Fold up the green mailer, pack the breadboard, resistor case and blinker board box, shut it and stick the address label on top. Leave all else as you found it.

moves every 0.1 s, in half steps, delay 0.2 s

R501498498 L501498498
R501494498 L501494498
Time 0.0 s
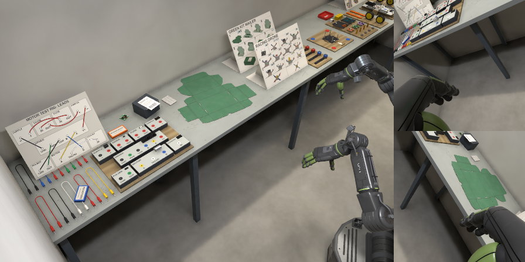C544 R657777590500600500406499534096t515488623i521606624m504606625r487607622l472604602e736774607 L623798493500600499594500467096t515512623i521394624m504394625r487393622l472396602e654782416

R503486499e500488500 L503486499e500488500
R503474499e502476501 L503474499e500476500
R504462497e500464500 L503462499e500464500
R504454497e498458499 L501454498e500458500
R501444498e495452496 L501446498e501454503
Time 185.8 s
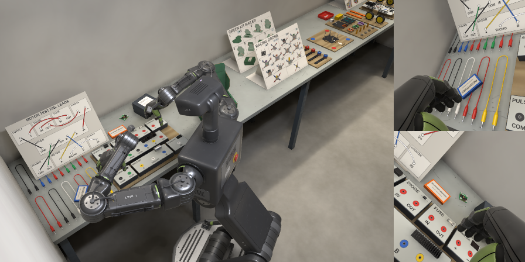C544 R435795569500600500423500564082t515498624i521595626m504595625r487596621l473593608e500755615 L397795490500600500600500491075t515498624i521408625m504408625r488408621l472406607e403757415

B499505512
hold
hold
hold
hold
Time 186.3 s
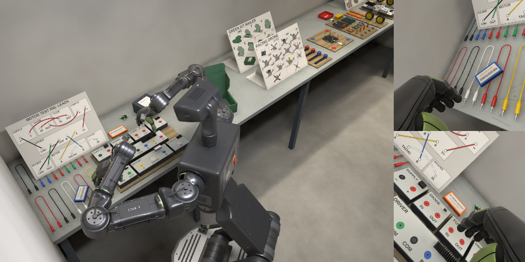C544 R428795559500600500419500558082t515498624i521595626m504595625r487596621l473593608e490755609 L396795477500600500600500498075t515498624i521408625m504408625r488408621l472406607e407757403

hold
R471514519500504500500 L475514506
R440530542500508500500 L449530518
R428540554500510500500 L437540526
R428540554500512500500 L437538526
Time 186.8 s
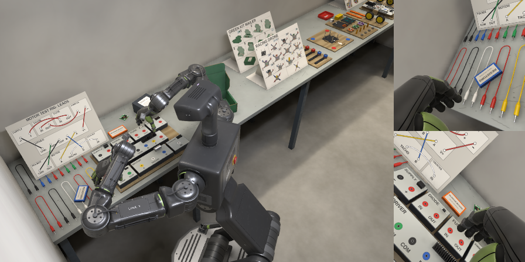C544 R426796561500600500420500559082t515498624i521595626m504595625r487596621l473593608e490756609 L394796479500600500600500498075t515498624i521408625m504408625r488408621l472406607e407757403

R430538553502512501500e477516492 L441536523
R431536552501510503500t500502500e473512487 L443534522501498503500
R431534552501510503500t500501500 L441534521e492516523
R429536553502510501500 L441536523e492510527
R429536553502512501500 L439536522
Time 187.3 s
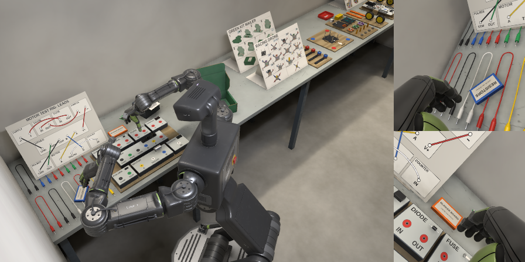C544 R405807576500600499426501567082t515498624i521595626m504595625r487596621l473593608e484761607 L377807486500600500600500499075t515498624i521408625m504408625r488408621l472406607e404764408

R429538553501512503500i500499500r500499500l499502499 L441538523
R429536553501510503500 L441536523
R429536553502510501500 L441536523
R430536551502512501500 L441536523502498501500
R436532547501510503500 L446532521
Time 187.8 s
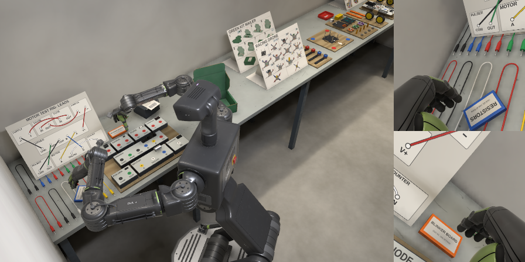C544 R386817590500600500433501574080t515499624i521594626m504595625r487595621l473592608e474766601 L360817492500600500600500499075t515498624i521408625m504408625r488408621l472406607e402768416

R461520530501506503500 L468518511
R489504510 L492502503
L503496499
R504494497
R501502498t500501500r500498500l499502499 L503504499r500503500l500503501
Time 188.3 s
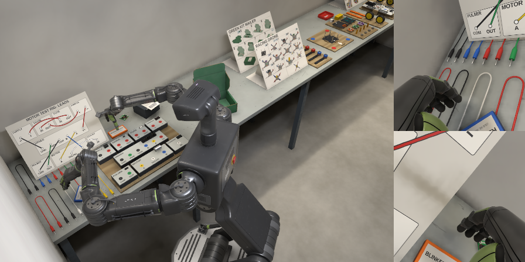C544 R372825600501600500438500579080t515499624i521594626m504595625r487595621l473592608e464771593 L348824496500600500600500500075t515498624i521408625m504408625r488408621l472406607e401772424

R500530500t500505501i500498500m500499500e496510494 L501530498t500495500i500502500m500501500
R504556500t500504500i500496500m500495500r500496500l499500500e496522494 L501554498500502500500t500496500i500504500m500505500r500504500l500504501e500522509
R504556500i500499500m500499500e496526494 L503556499t500499500i501500500m500501500e502522510
R504546500t500507500i500497500m500498500r500496500l499500500 L503546499t500496500i500503500m500502500r500504500l500503501
R504540500t500501500i500499500m500499500l500501500 L504540497t500497500i500504500m500504500
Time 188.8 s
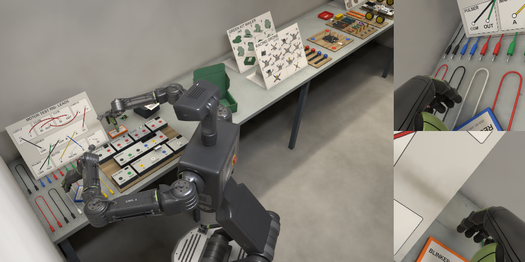C544 R373831600500600500438500578075t515503625i521592626m504594625r487593621l473590609e464773593 L348831496500600500600500499071t515495625i521410625m504409625r488410621l472409608e401775424

R505536498t500506500i500496500m500497500 L504534497t500496500i500503500m500502500
R503520499t500501500i499500500m500499500 L503518499t500499500i500502500m500504500
Rt500507500i500497500m500498500 Lt500495500i500502500m500501500
Rt500497500i500499500m500498500 L502498501t500490500i500505500m500502500
Rt499500500i500496500m500495500r500497500l500497500 Li500505500m500502500r500503500l500503500
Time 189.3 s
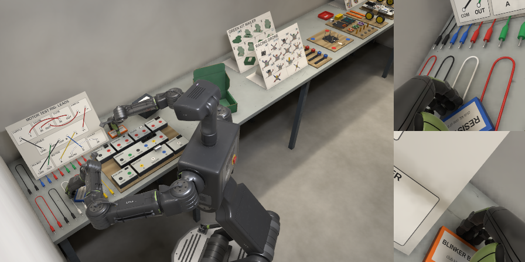C544 R373841600500600500438500579066t515508625i521589626m504590625r487589621l473590609e464778591 L349841496500600500600500499064t515492625i521414625m504413625r488414621l472412609e402779424

Rt500503500i500499500m500498500 Lt500488499i500508500m500505500
Rt500510499i500496500m500497500 Lt500504500i500500499m500503500
Rt500515499i500493500m500497500 Lt500508500i500499500m500503500
Rt501514499i500492500m500496500 Lt500509500i500498500
Rt500508499m500495500r500496500l500499501 Lt500504500
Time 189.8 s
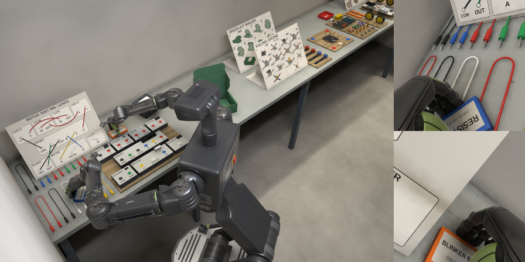C544 R373841600500600500438499579062t515511625i521587626m504588625r487586621l473587609e464778591 L348841496500600500600500499049t515482624i521419625m504417625r488417621l473415609e402780425

Rt500502500i500496500m500497500r500495500l500496500 Lt500500499r500503500l500503500
Rt500501500i500499500m500499500r500499500l500498500 Lt500494500i500503500m500501500
Rt500501500i500501500m500501500r500501500l500500499 Lt500489500i500506500m500502500
Rt500501500 Lt501484498i500509499m500504499
Ri500499500m500499500r500499500l500497500 Lt501490499m500504500r500504500l500503500
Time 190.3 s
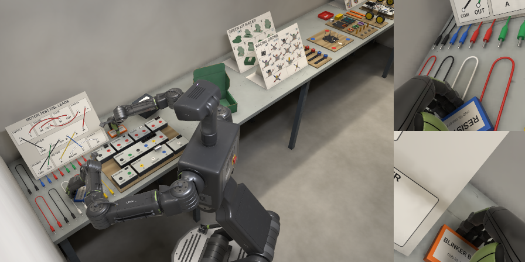C544 R373841600499600500438499579053t515517624i521585625m504585625r487584621l473584609e464778591 L348841496500600500600500499056t515488624i521418625m504418625r488419621l473417609e402780425

Rt500506499i500495500m500497500 Lt501489498i500508499m500505499r500506500l500506500
Rt500511499i500492500m500495500 Lr500502500
Rt501514498i500491500r500498500 Lt500487498i500509499m500505499r500501500l500505500
Lm500504500r500501500
Rm500495500l500499500
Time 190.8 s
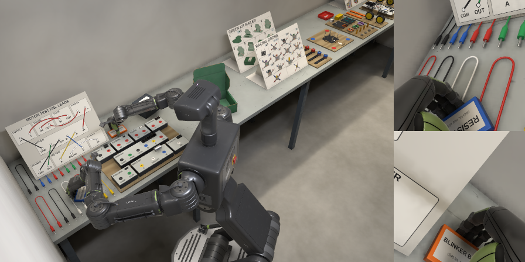C544 R373841600500600500438499579053t515517624i521585625m504585625r487585621l473582609e464778591 L348841496500600500600500499046t516482624i521422625m504421625r488422621l473423609e402780425

hold
Rt500513498
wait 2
R504478497 L503482499
R504452497 L503462499
R503424499 L501444498
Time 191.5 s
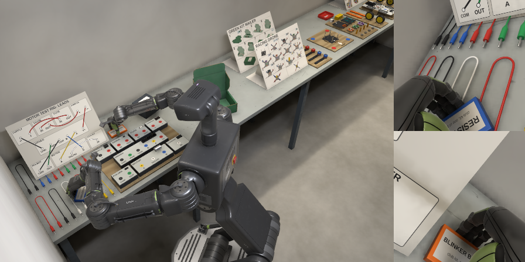C544 R373841600500600500438499579051t515518624i521585626m504585625r487585622l473582609e464778591 L349841496500600500600500499046t516483624i521422625m504422625r488422622l473425609e402780425

R505412498e503458508 L503434499e496466500
R517410492500496500500e515454516 L505426498
R535420483498490499500 L511424496498502499500
R558440475498482499500 L526432492500506500500
R579460464500474500500 L544450487500510500500
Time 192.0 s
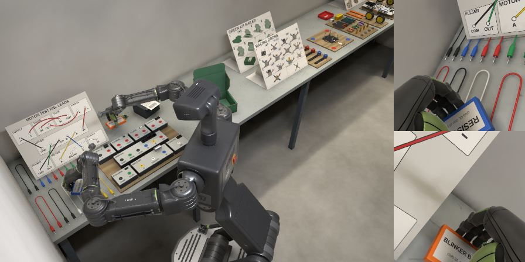C544 R375821599500600500436500577051t515518624i521584626m504584626r487585622l473581609e466769595 L349824496500600500600500499046t516483624i521422625m504422625r488422622l473425609e401772423

R590466459500472500500 L561460483500512500500t499486498
R595468459498470499500 L574468480500514500500
R594470456498470499500e576484536 L579474478500516500500e502496477
R594470456501470498500e575482529 L579476478499516497500e509490458
R594472456499470497500e573490523 L580478476501518498500e513488459
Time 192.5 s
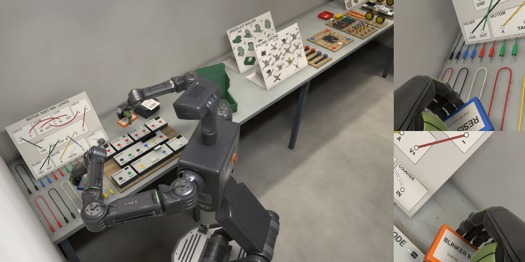C544 R397810589499600500420499560051t515518624i521584626m504584626r487585622l473581609e485765607 L364813492499600500599501488046t515483624i521422625m504422625r488421622l473425609e403766414

R591468457498470499500e573488519 L580474476500518500500
R593470458498470499500 L579478478500516500500
R594470456498468499500 L579476478501516498500
R594470456498468499500 L581476479499516497500
R586472459499472497500 L574478480499516497500
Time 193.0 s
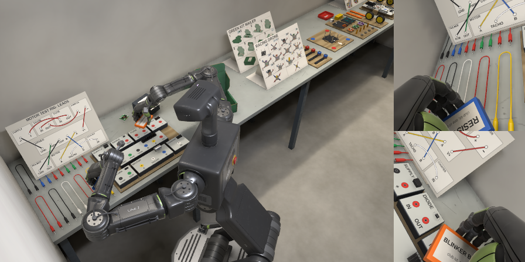C544 R423803578499600500406499535051t515518624i521584626m504584626r487585622l473581609e506762614 L385807486499600500596501473046t515483624i521422625m504422625r488421622l473425609e406764403

R554482475499482497500 L546486486
hold
hold
hold
R501498498 L501498498
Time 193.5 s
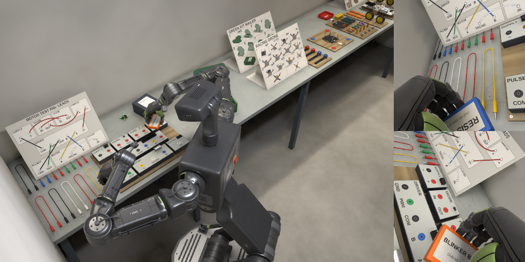C544 R437799571500600500402500519051t515518624i521584626m504584626r487585622l473581609e520761615 L398804483500600500594500465046t515483624i521422625m504422625r488421622l473425609e409762398

hold
L504496497
R504496497 L504496497
hold
R501498498
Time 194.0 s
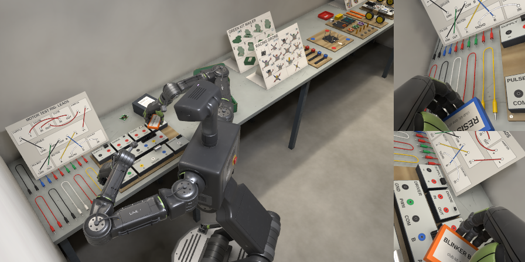C544 R437799571500600500402500519051t515518624i521584626m504584626r487585622l473581609e520761615 L398804483501600500594500465046t515483624i521422625m504422625r488421622l473425609e409762398

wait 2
B500499497
B499494490
B499488480
B498483469
L506496507499500502500 B497477459
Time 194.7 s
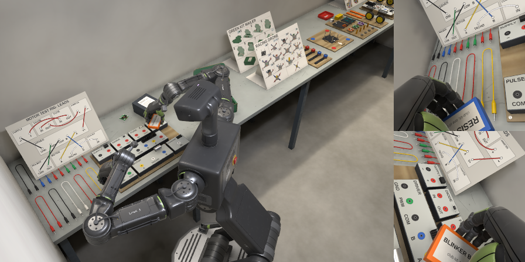C544 R438799572500600500402500520051t515518624i521584626m504584626r487585622l473581609e522761616 L398804485501600500593499463046t515483624i521422625m504422625r488421622l473425609e408762400

B495472449
B495468442
Lt501486498i499508499 B494464435
B493461429
B493459425
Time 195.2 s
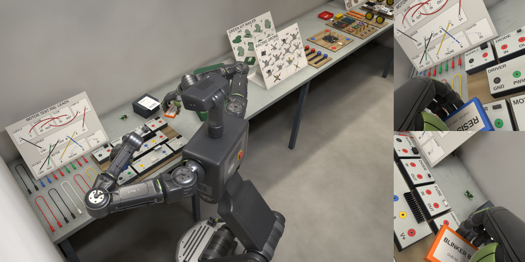C544 R461799594500600500407500536051t515518624i521584626m504584626r487585622l473581609e551761623 L407804515500600500586500449046t515482624i521422625m504422625r488421622l473425609e403762429

B493458423
B492457422
B492457421
L502498496 B492458423
B493460427
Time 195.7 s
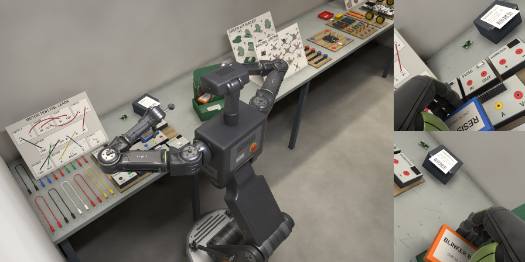C544 R508799622500600500421500561051t515518624i521584626m504584626r487585622l473581609e602761624 L434804561500600500568500427046t515482624i521422625m504422625r487421622l473425609e406762480

B493463433
B494467439
B495471446
B496475454
B497480464
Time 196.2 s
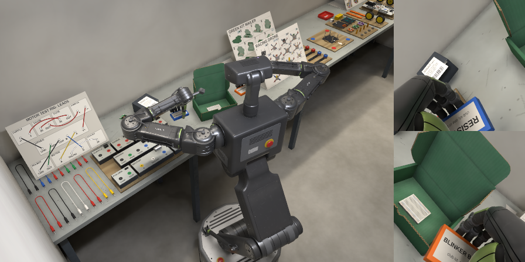C544 R559799634500600500440500580051t515518624i521584626m504584626r487585622l473581609e649761611 L471804595500600500546500411046t515482624i521422625m504422625r487421622l473425609e422762525

B499486474
B500492485
hold
hold
hold
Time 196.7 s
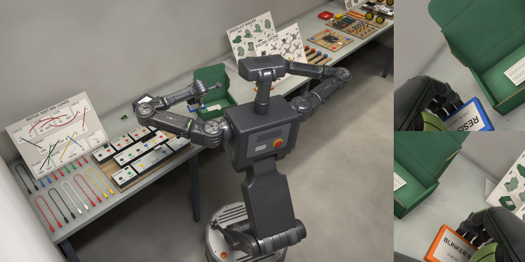C544 R582799635500600500450500587051t515518624i521584626m504584626r487585622l473581609e669761602 L490804608500600500534500406046t515482624i521422625m504422625r487421622l473425609e433762544

hold
hold
hold
hold
hold
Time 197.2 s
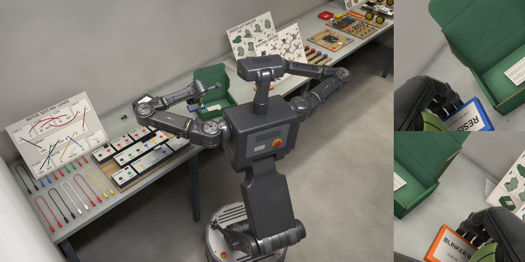C544 R582799635500600500450500587051t515518624i521584626m504584626r487585622l473581609e669761602 L490804607500600500534500406046t515482624i521422625m504422625r487421622l473425609e433762544

L528512529
L557528562
L571534578500498500500
L570534577
L566536576e565514577
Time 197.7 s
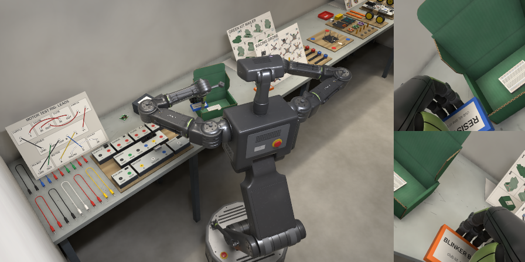C544 R582798635500600500450500587051t515518624i521584626m504584626r487585622l473581609e669761602 L496807614500600500534500406046t515482624i520422625m504422625r487421622l473425609e437764553

L560540575
L548544576
L539552572
L526562557
L515570538
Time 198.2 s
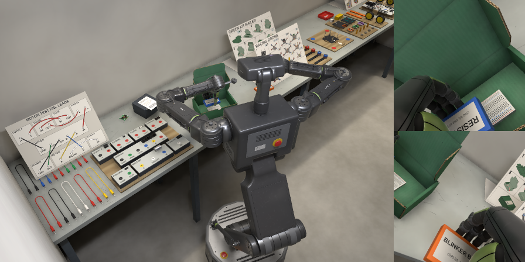C544 R582799635500600500450500587051t515518624i521584626m504584626r487585622l473581609e669761602 L513818636500600499535499406046t515482624i520422625m504422625r487421622l473425609e455769574

L504562520e518530509
L497548505e506522501
L496534498t499487498m500505499r501502499e504518500
L499526497t499488498i500507500m500504499
L499514497t499491499i500506500
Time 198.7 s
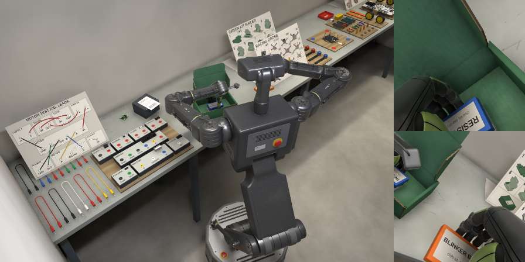C544 R582799635500600500450500587051t515518624i521584626m504584626r487585622l473581609e669761602 L517835646500600500535500406046t515482624i520422625m504422625r487421622l473425609e462778579

Lt500493499i500504500m500502499r500501500
Lt500498500i500501500m500501500
Rm501495499r501498500 Lt500501500i500499499m500499500r500499500l500499500
Lt500502500i500498500m500498501r500498500l500498500
Lt500500499i500499500m500499500
L499496497t500502500i500497500m500497500r500497500l500497500
Lt500506500i500494500m500493500r500494500l500492500
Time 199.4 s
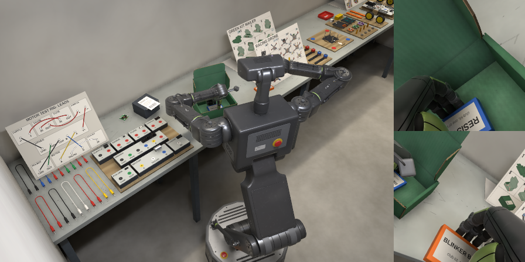C544 R582799635500600500450500587051t515518624i521584626m504584625r488584622l473581609e669761602 L517838646500600500535500406049t515485624i521421625m504421625r488420621l473424609e463780578

L498492499t500508500i500495500m500492500l500490500
L498488499t500505500m500496500l500492500
Ll500495500
hold
hold
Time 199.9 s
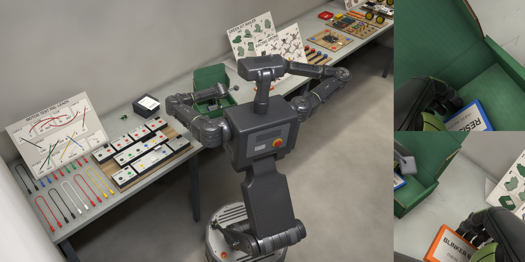C544 R582799635500600500450500587051t515518624i521584626m505584625r488584622l473581609e669761602 L517837646500600500535500406062t515492624i521415625m504414625r488414621l473413609e462779578

hold
hold
L496498498
hold
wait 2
L499476497t500503500i500497500m500498500r500497501l500498499
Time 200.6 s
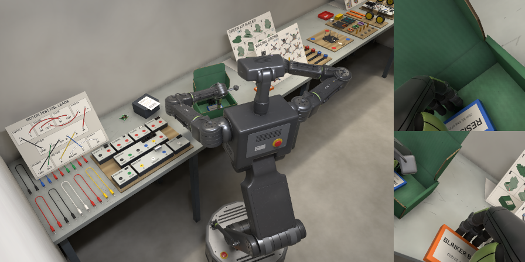C544 R582799635500600500450500587051t515518624i521584626m505584625r488584622l473581609e669761602 L516837646500600500535500406062t515492624i521415625m504414625r488414621l473412610e462779578

L499450497
L496432494501498498500
R493500497 L493430486503498495500e482466491
R461508499500504500500 L487438472504500486500e463476476
R425518504500508500500 L478452457506498478500e445490458
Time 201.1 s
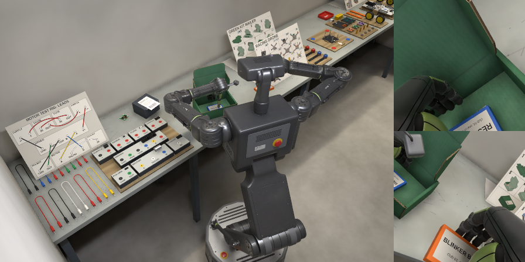C544 R582799635500600500450500587051t515518624i521584626m505584625r488584622l473581609e669761602 L516826645501600501536500407067t515494624i521413625m504412625r488411622l473413610e461775578

R407526505501508498500 L469470443509498471500e433506440
R405524504501508498500 L467476438511498468500
R407522505502508501500 L467480434512498466500
R412526505502508501500t501513498m500495499r499498500 L470484433510496465500
R413526505502510501500 L467486444509496467500
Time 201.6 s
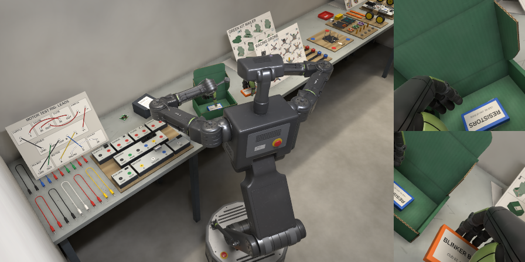C544 R561805637500600499456501590051t515518624i521584626m505584625r488584622l473581609e651761617 L510816633524597509537499407067t515494624i521412625m504412625r488411622l474413610e446773565

R412524505502510501500e397506535 L460494459511498468500
R411526506500508500500e399506527 L449504478512498466500
R412526509502506501500e405512519 L438510495510498465500t500499500r500501500
R414532513e410520513 L432516508509498467500
R418536514e415520506 L432518512511496468500
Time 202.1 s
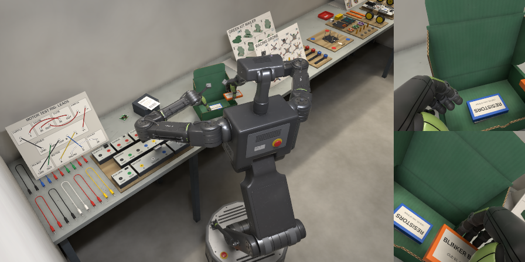C544 R536812639500600500463501593051t516518624i521584626m504584625r487584622l473581609e624763628 L500815622553582520539497408067t515494624i521412625m504412625r488411622l474413610e431779537

R419534517 L434518513514496467500
R427534514 L439518511510498469500
R456518508 L461506508507498481500
R488504503 L488500503
hold
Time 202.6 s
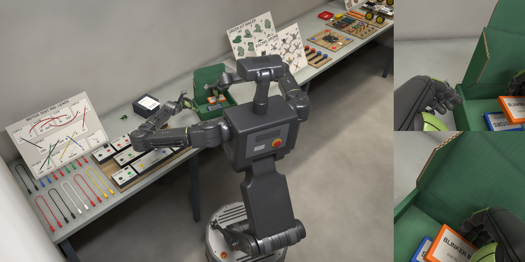C544 R514822643500600500464500593051t516518624i521584626m504584625r487584622l473581609e601768629 L482819626574561528540494409067t515494624i521412625m504412625r488412622l474413610e428780520

hold
hold
hold
R502498501 L503498499
L504498500
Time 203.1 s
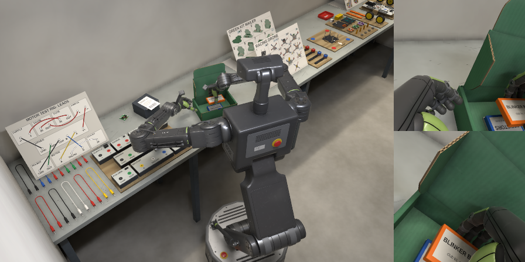C544 R514822644500600500464500593051t516518624i521584626m504584625r487584622l473581609e600769629 L482819626574560529540494409067t515494624i521412625m504412625r488412622l474413610e428780519

R504498502
hold
hold
hold
R500524500
R500550504
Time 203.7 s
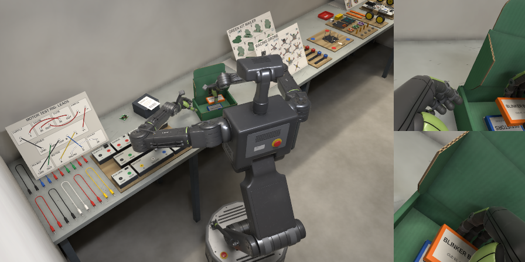C544 R514822644500600500464500593051t516518624i521584626m504584625r487584622l473581609e600769629 L482819626574560529540494409067t515494624i521412625m504412625r488412622l474413610e428780520

R500552504
R501538503
R502526501
R503518499e498504499
R504510497t499513498r501498500
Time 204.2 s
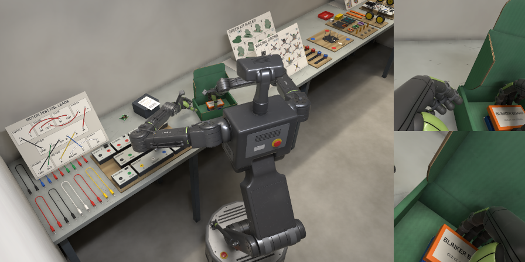C544 R513832645500600500464500593051t516518624i521584626m504584625r487584622l473581609e599775628 L482819626574560529540494409067t515494624i521412625m504412625r488412622l474413610e428780520

Rt499510498i499494499m500497499
R503500499t500503500i500498500m500499500r500499500
Rt500499500i500501500m500501500r499501500l500501500
R503498499t500497500i500503500m500503500r499504500l500504500
R503496499t500499500i500501500m500501500r500502500l500502500
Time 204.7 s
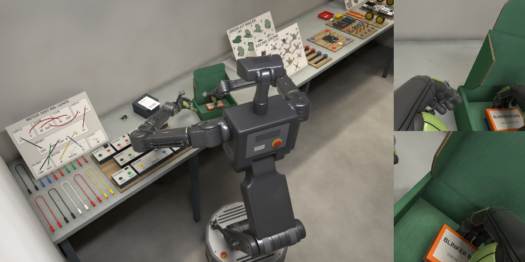C544 R513835645500600500464500593052t516517624i521584625m504584625r488584622l473581609e599776628 L482819626574560529540494409067t515494624i521412625m504412625r488412622l474413610e428780520

R503492499t500498500i500503500m500503500r500503500l500503500
R503488499t500491500i500504500m500504500r500504500l500507500
Ri500501500m500502500r500502500
Rt499492500
Ri500499500
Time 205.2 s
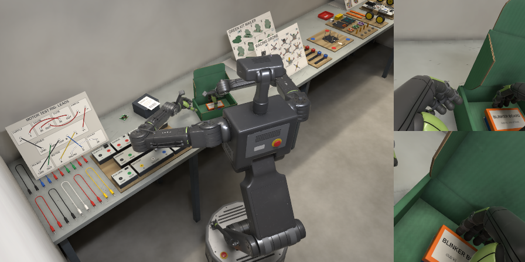C544 R513834645500600500464500593063t516511625i521589625m504589625r487589622l473589609e599775628 L482819626574560529540494409067t515494624i521412625m504412625r488412622l474413610e428780520

Rr501500500
R503494499t500497500i500503500m500503500r501503500l499502499 L504498500
R503474499t500497500 L508498502
R501448498m500502500r500502500 L512500503
R502426496502500501500 L513500506
R502414492505502503500t500501500r500498500l500498501e501454503 L511500505
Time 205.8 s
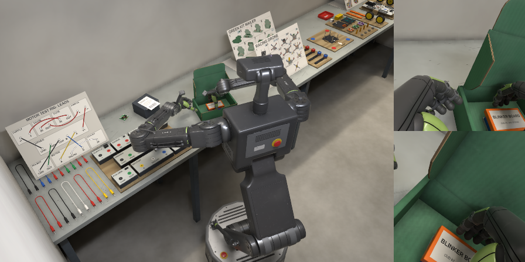C544 R513832645500600500464500593071t515504625i521590625m504591625r488591622l472592608e599774629 L483819626574560529540494409067t515494624i521412625m504412625r488412622l474413610e428780520

R502404487510500502500t500505500i500497500m500498500e502444501 L511502505
R501398483514500504500t500504500i500496500m500496500r500496500l500497502 L511502505
R502396481515500505500i500498500m500498500 L510502507
R500398480517500506500t500502500i500497500m500496500r500496500l500496501 L510502507
R499400484516500508500t500504500m500499500 L510502507
